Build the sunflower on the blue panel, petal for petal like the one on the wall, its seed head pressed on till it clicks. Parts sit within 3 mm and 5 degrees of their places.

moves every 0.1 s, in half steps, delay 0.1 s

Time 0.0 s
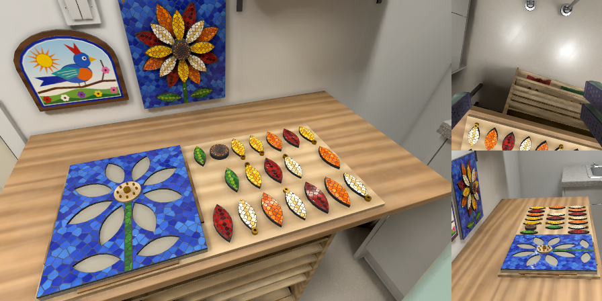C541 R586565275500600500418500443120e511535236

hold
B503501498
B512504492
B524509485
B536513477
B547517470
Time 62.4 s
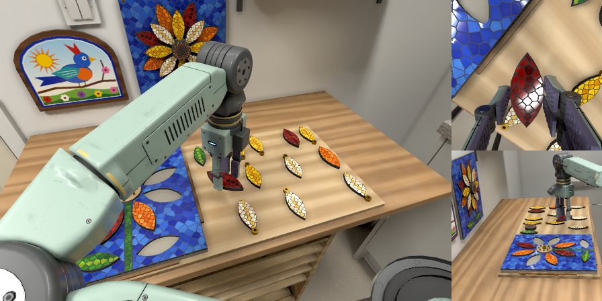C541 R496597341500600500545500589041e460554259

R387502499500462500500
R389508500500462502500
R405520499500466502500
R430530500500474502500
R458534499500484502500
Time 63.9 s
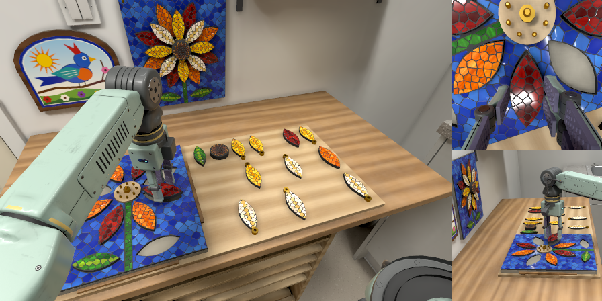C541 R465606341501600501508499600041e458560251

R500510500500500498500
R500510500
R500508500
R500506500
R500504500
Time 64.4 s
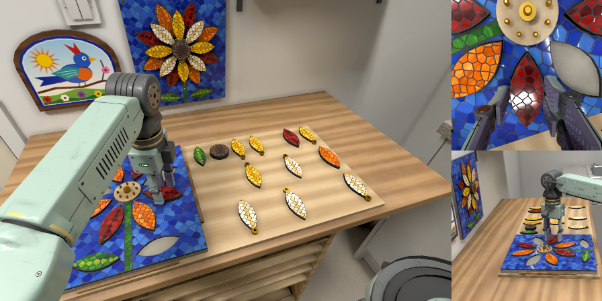C541 R465608341502600501508499600041e458561251

R500504500
hold
hold
R500500500500500500510
R500500500500500500504
R500498500
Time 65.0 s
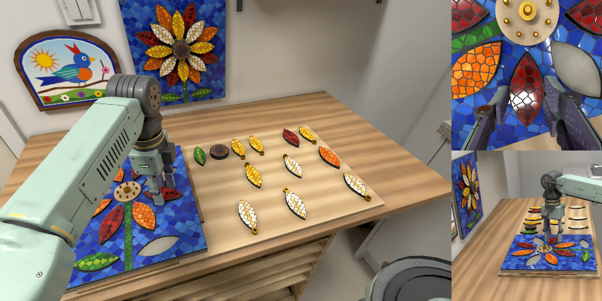C541 R465609341501600501508499600042e458561251

R500486500
R504470500500504500500
R525454507500512500500
R552450518500520500512
R581460527500528502500
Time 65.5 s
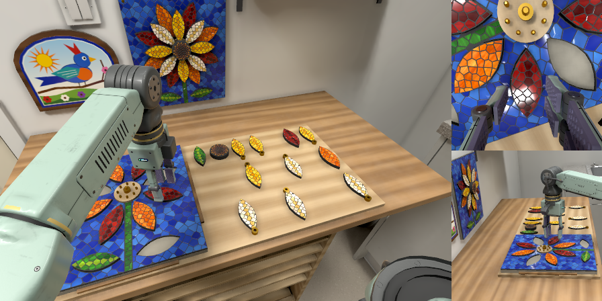C541 R469602342502600501513498599045e459557254

R597482531500530502500
R609494536500530500500
R609500536500530500500e504500569
R611500537500532500500e509498578
R609500534500530500500
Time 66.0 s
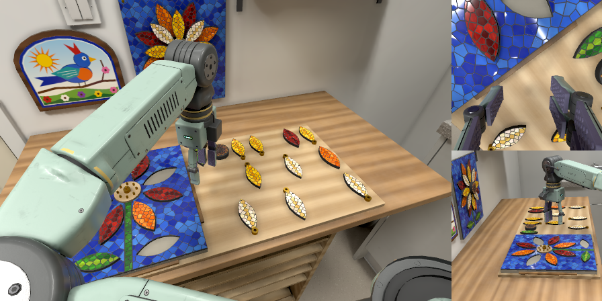C541 R494598350500600501539499592057e460554270

R609500536500530498500
R607500534500530498500
R607500536500530500500
R609500536500530500500
R607500536500530500500
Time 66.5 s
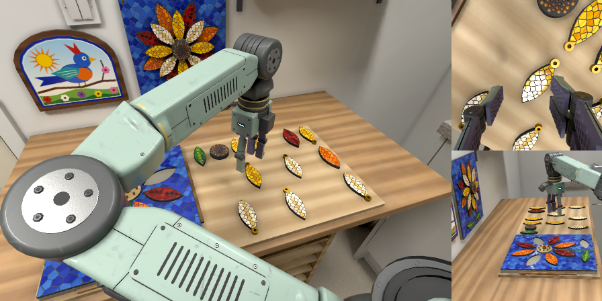C541 R522598360500600500562500578057e468550292

R609500536500532498500e548498590
R609500536500532498500e552502588
R609500536500530500500e561502587
R607500534502530500500
R609500534502530500500
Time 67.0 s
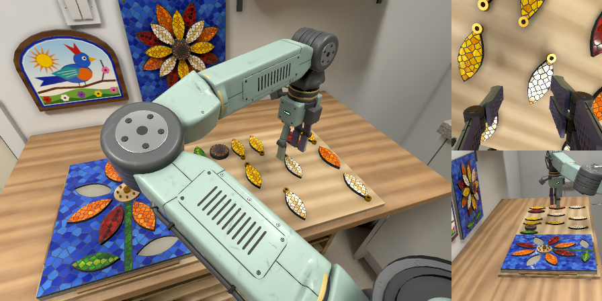C541 R547598368500600500580500560057e479550310

R609502536500530498500
R605508536500530498500
R587522528500528500500
R564534521502522500500
R537536512502514498500
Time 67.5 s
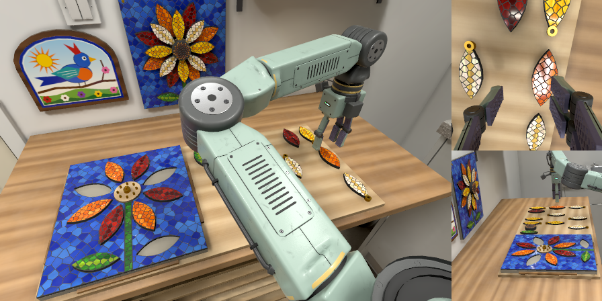C541 R575601377499600499594501535057e501551330

R517530506
R502516502
R500506500
R500502500500500500500
hold
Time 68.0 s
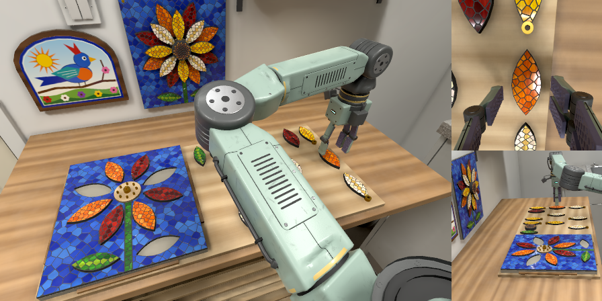C541 R579606378500600500595500531057e502553332

hold
R498506500
R500512502500502500500
R500520502
R500520502500502500500
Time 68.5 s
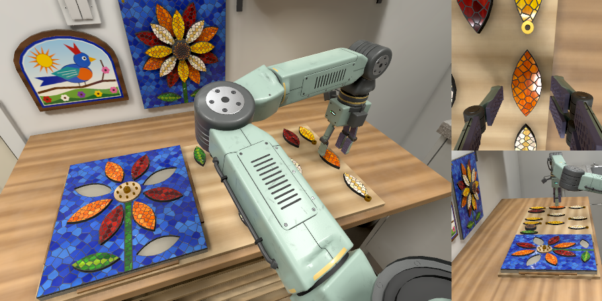C541 R579608379500600500595500531057e502554332

R500518500
R500514500
R500510500
R500506500
hold
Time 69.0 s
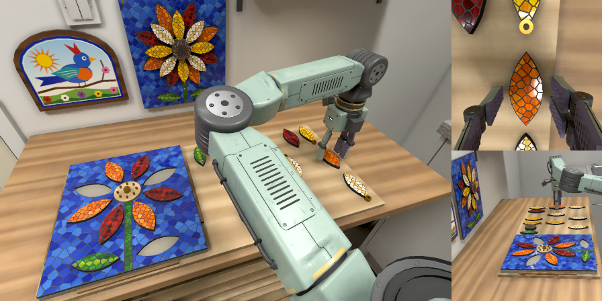C541 R579611379500600500595500530057e501556332

hold
R500500500500500500477
hold
hold
hold
hold
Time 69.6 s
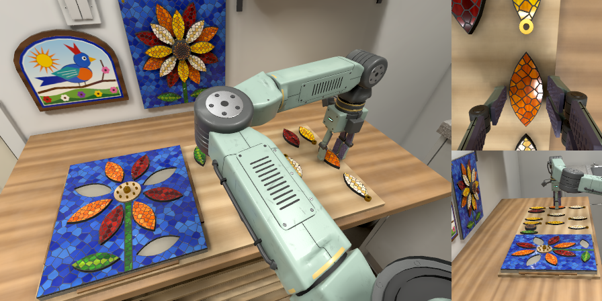C541 R579612379500600500595500530041e501556332

hold
R500492500
R500478500
R490454499500506500504
R474432495500516500500
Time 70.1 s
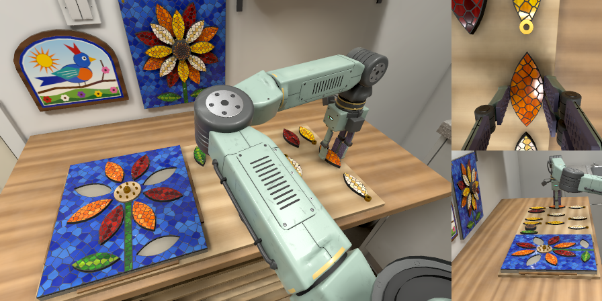C541 R579609379500600500595500530040e501554332

R447430490500524500500e467482472
R417452485500528500500e442498459
R395478482500530500500
R384492479500530502500
R386498479498530502500
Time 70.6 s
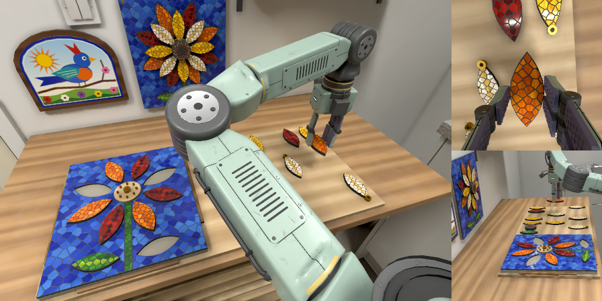C541 R560596375501600501600499507041e486553320

R386500479498532502500e433508430
R386502479500532500500e440494423
R386502479500530500500e445498421
R386500479500530502500e452508428
R384500479500532502500e458496423
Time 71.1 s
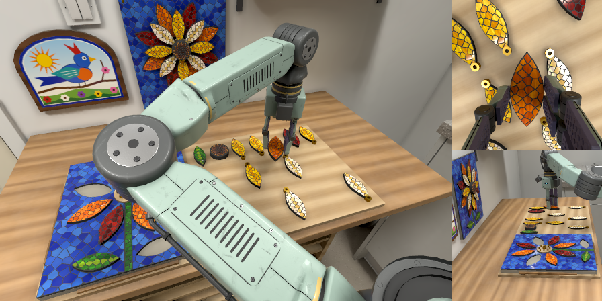C541 R530597370501600500598499480041e471555301

R384500479500532502500e464492423
R384498479500530500500
R384500479498530500500e474500431
R386502479498532502500e481490433
R386498479500532502500e484496442
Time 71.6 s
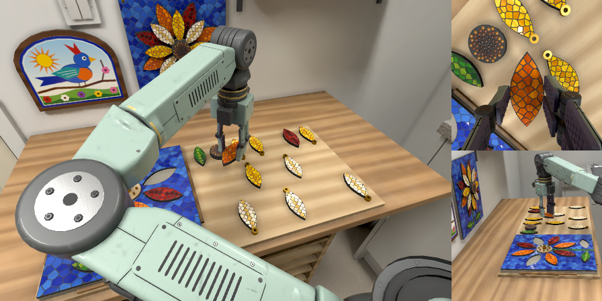C541 R500597364501600500589499454041e463554282

R388498479502530502500
R386502479500530500500e489500452
R388504479500532500500e495488455
R397510482500530502500
R415524484500526502500
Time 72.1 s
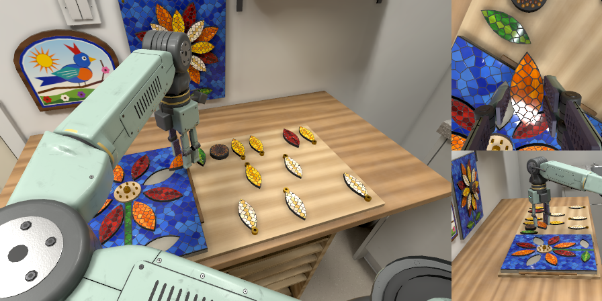C541 R471597358501600500573499431041e460554270

R441534489500518502500
R470534495500510502500
R490522499
R498512500500502500500
R500502500
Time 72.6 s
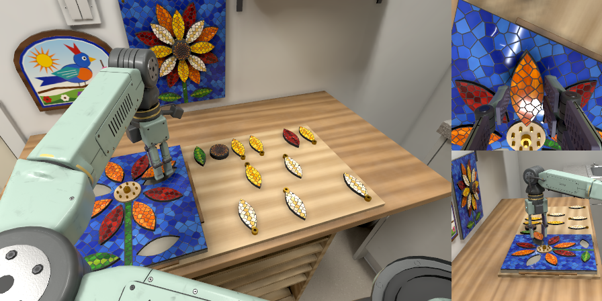C541 R460604357500600500564500423041e459558268

hold
hold
R500502500
R500506500
R500510500502498500500
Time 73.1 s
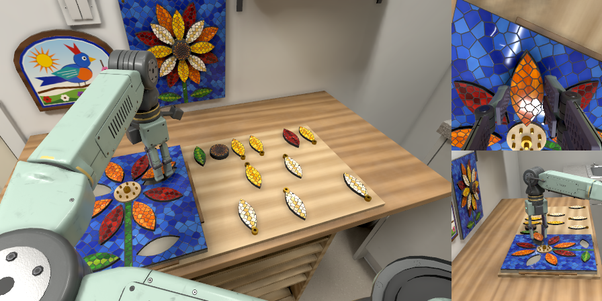C541 R460605356500600500564500423041e459559268

R500510500
R500510500
R500510500
R500510500
R500508500
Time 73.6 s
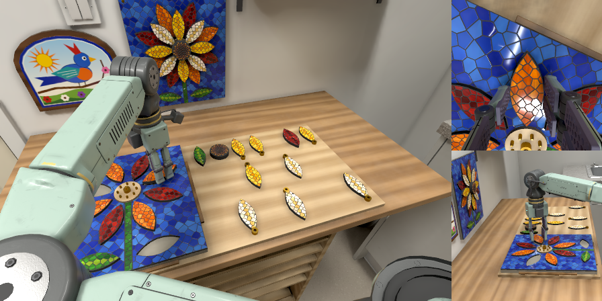C541 R460607357500600501565501424041e459560267

R500506500
R500504500
hold
R500502500
hold
hold
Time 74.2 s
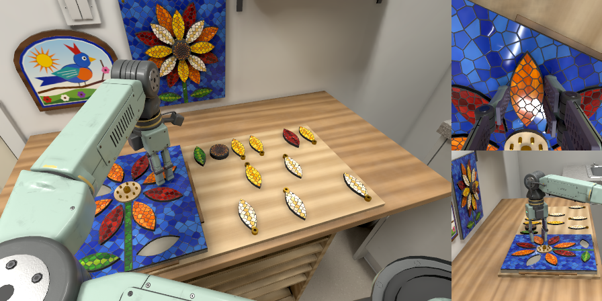C541 R460609357500600501565501424041e458560267

hold
R500500500500500500510
R500500500500500500504
R500496500
R500488500
R500478500
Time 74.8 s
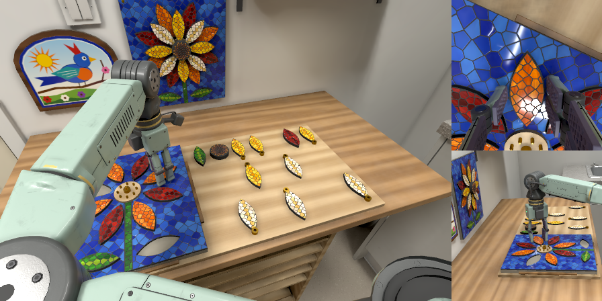C541 R460608357500600501565500424045e459560267

R500470500
R513464508500492502500
R540458519500482500500
R569464532500474500504
R588480540500470500500
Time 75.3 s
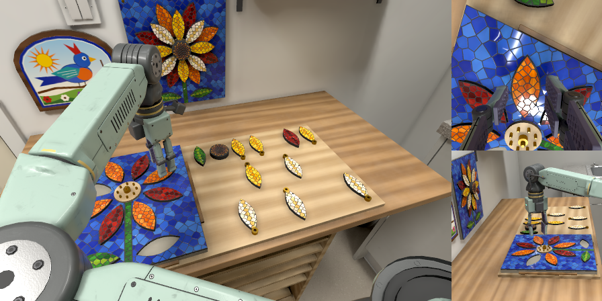C541 R466599359500600501571501429045e461554271

R598494545500466500500
R599500548500466500500
R601500548500466498500
R601500548500466498500
R601500548500466498500
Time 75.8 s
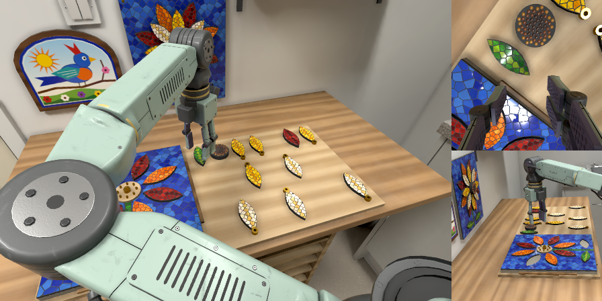C541 R490598371500600500588500453049e466549287

R601500548500466500500
R601500548500464500500
R599500548500466500500
R599500548502466498500
R601498548502466498500
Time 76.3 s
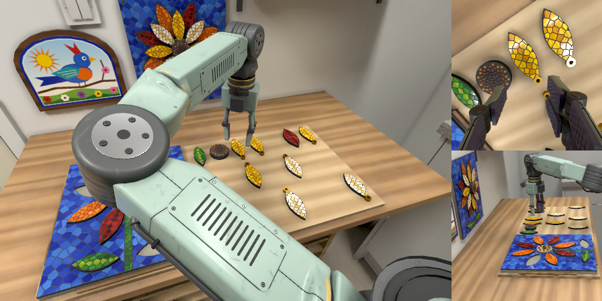C541 R516598383499600499598501482049e478545305

R599500546502466500500e555498569
R599500548500466500500e556518573
R601502548500466498500e562522573
R599506548500466498500e567514566
R588514542502468500500
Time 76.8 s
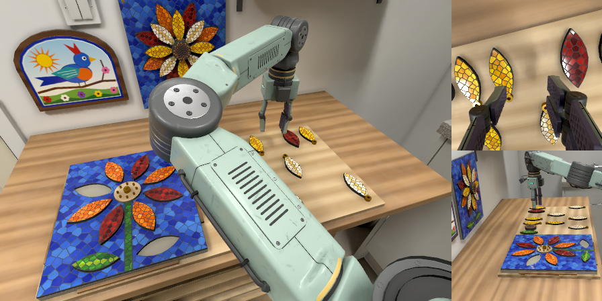C541 R542598396500600499599500513049e493547323

R571528532502472500500
R546536521502480500500
R521534510
R506524505
R502510502500500498500
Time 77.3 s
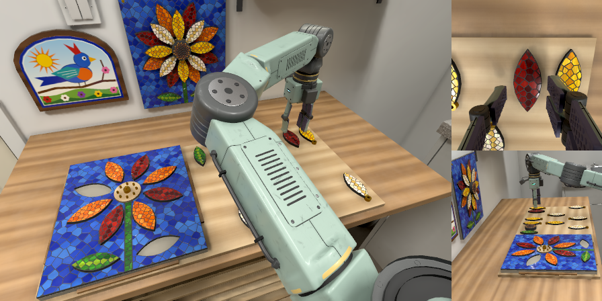C541 R555605402499600500595501530049e501550330

R500502500
hold
hold
hold
R500506500
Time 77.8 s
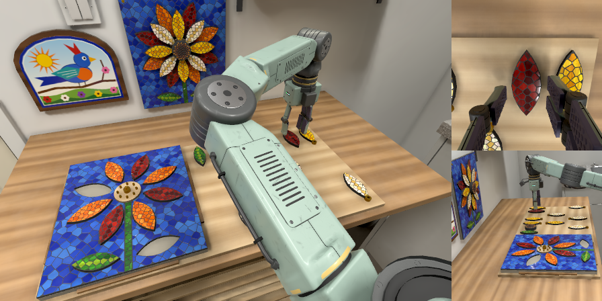C541 R556606402500600500595500530049e501550330

R500514500
R500520502
R500520502
R500518500
R500516500
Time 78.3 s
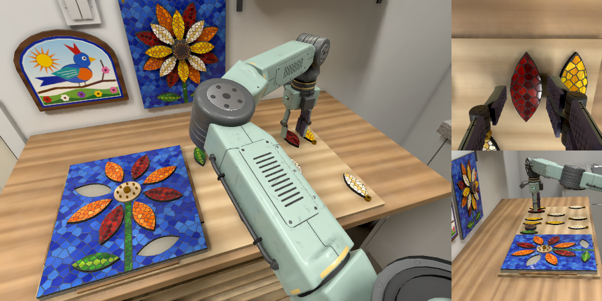C541 R556610402500600500595500530049e500552331

R500510500
R500506500
hold
hold
R500500500500500500485
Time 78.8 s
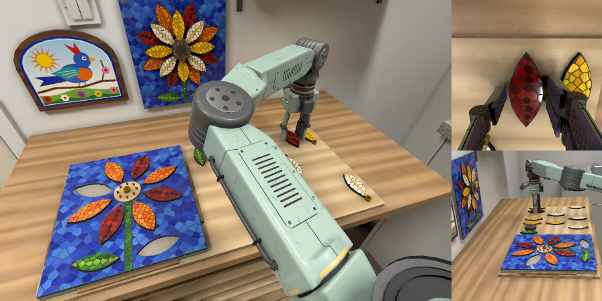C541 R556612402500600500595500530049e500553331

hold
hold
hold
hold
hold
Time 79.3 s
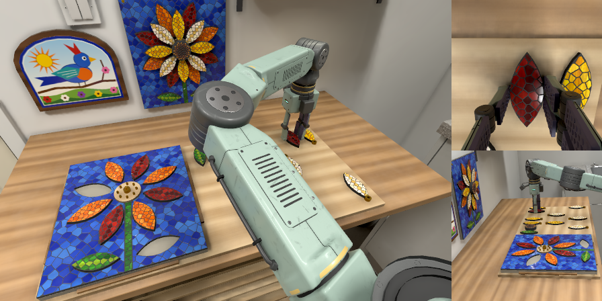C541 R556612402500600500595500530041e500553331

R500496500
R500484500500500500504
R496466500500498500500
R485442492500492500500
R466428484500482500500
R435440472500476500500
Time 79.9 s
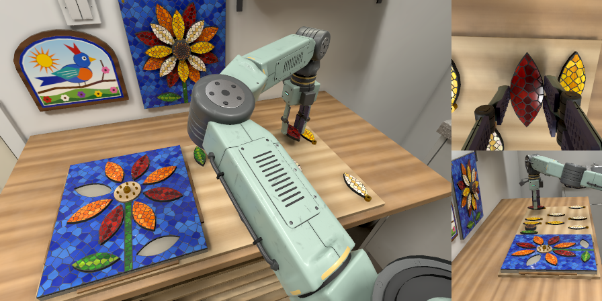C541 R552601400500600500593500536040e499547328

R408466461500476500500
R394488456498476500500
R391496453498474500500
R394500456498474500500
R393500454500474502500e437514432
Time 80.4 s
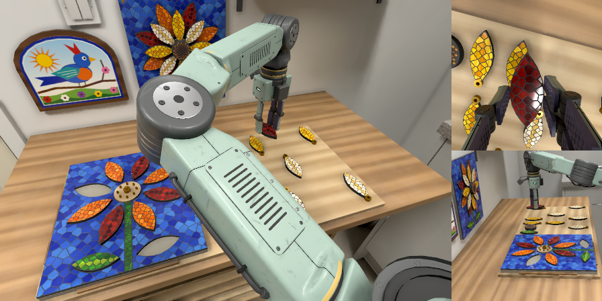C541 R527596390500600500583499556041e483543311

R391500453500474502500e437528432
R391500453498474500500e445524433
R392500456498474500500
R393500454498474500500
R395500454500474500500
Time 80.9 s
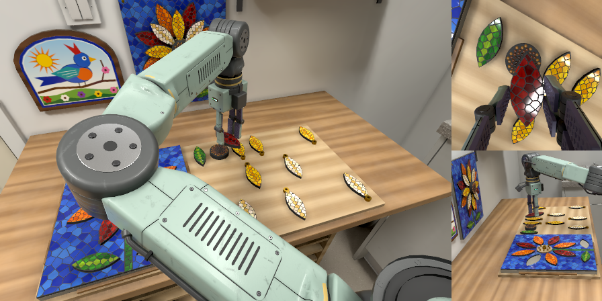C541 R499596377500600500568500574041e469547293

R392500456500474500500
R392500456500474502500
R391500453500474502500
R391500453500474502500
R391500453500474500500
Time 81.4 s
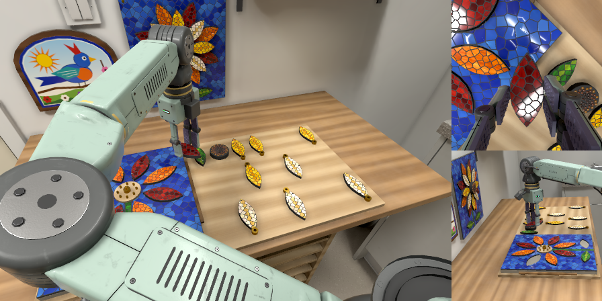C541 R471597366500600501549499587041e464548276

R393500454498474500500
R391500453498474500500
R394500456500474502500
R392500456500474502500
R391502453500474502500
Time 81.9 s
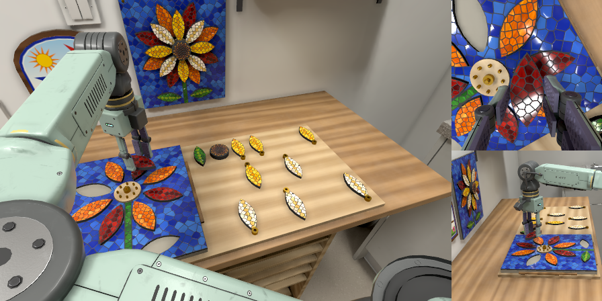C541 R443597354500600500527500596041e462549266

R398506456500476500500
R410518462500478502500
R431530470500482502500
R458534483500488502500
R483528494
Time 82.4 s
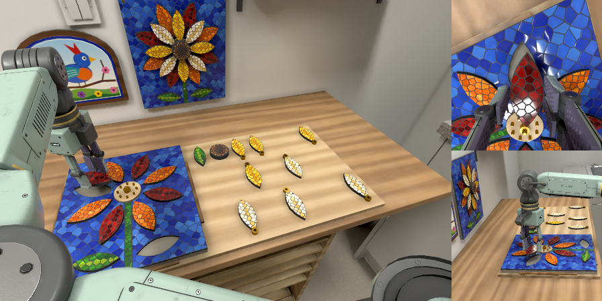C541 R423602345500600500510500600041e460553263

R496516500500498500500
R500506500
hold
hold
R500502500
R500506500
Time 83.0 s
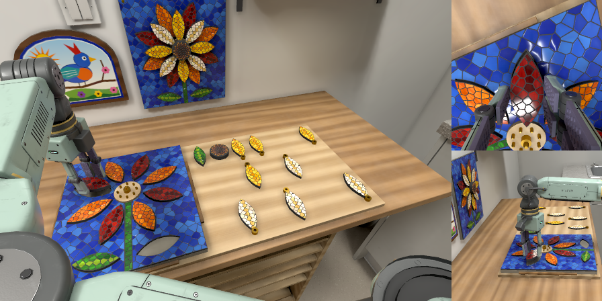C541 R422604345500600500509500600041e460554263

R500510498502500500500
R502512498
R500512498
R500510500
R500508500
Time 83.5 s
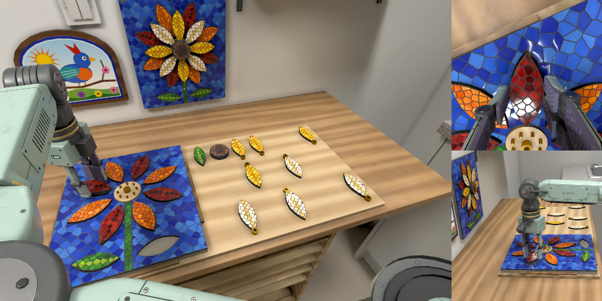C541 R422607344500600501509499600041e459555262

R500508500
R500506500
R500506500
hold
hold
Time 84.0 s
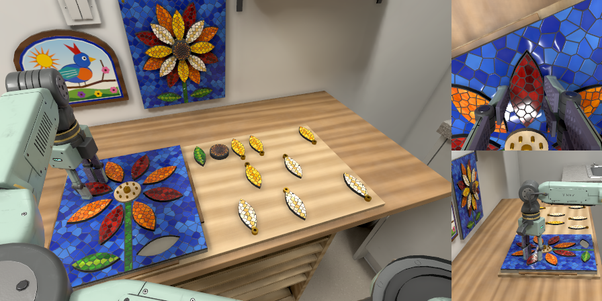C541 R422609344500600501509499600041e459556262

hold
R500500500500500500510
R500500500500500500504
R500496500
R500488500
R500480500
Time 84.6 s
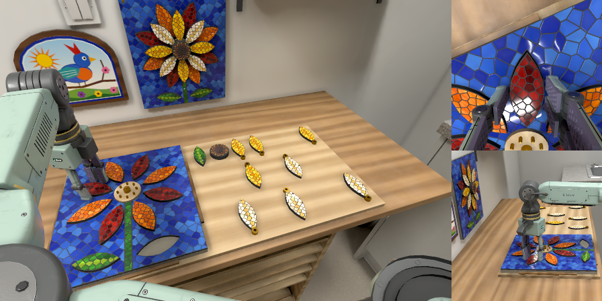C541 R422608344500600501509499600045e459556262

R500472500500502500500
R509464507500508500500
R528460519500520500500
R547466531500532500494
R562478543500538502500
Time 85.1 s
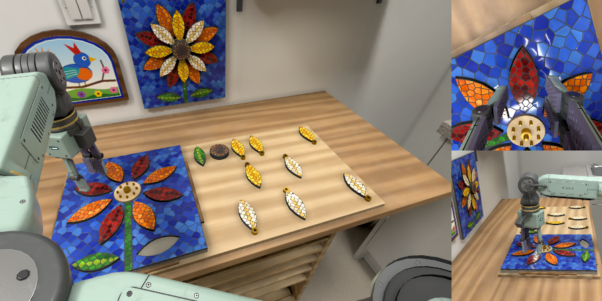C541 R426600347500600501518499598045e461551264

R569490548498540502500
R571498548498538500500
R571500546500538498500
R573500549500540498500
R571500548500538500500
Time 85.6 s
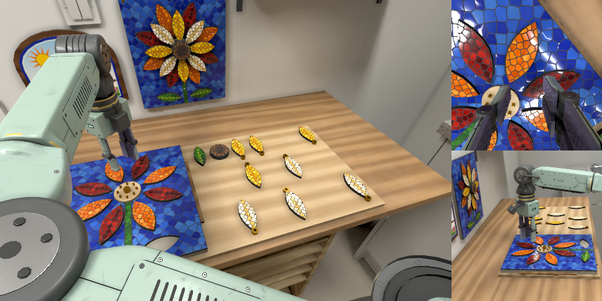C541 R444598359500600501551500586039e462550272

R573500549500538500500
R571500548500540500500
R571500548500540500500
R573502549500540500500
R571502548500538500500
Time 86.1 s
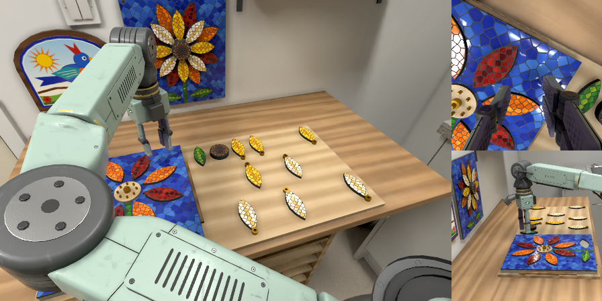C541 R462598371500600500578500563039e465551283

R569502548500538498500
R571506548500538498500
R562516541500536500500
R550528534500532500500
R534534524500524500500
